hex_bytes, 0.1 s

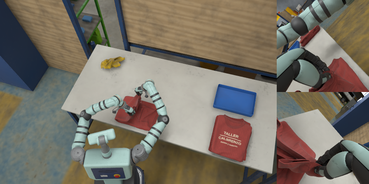R -163 1826 1050, 1 100 0, -94 1 34, 0, tips 12 32 104, 18 44 106, 4 43 106. L -233 1821 867, 0 100 0, -97 0 26, 0, tips 14 -35 102, 18 -47 105, 4 -48 104. Base. Camera 2877, -8 86 51, 100 9 0

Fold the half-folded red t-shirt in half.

800800800800800800FFF800800800800800800800800800800800800800800800FFF8008008008008008008008008007D8795800
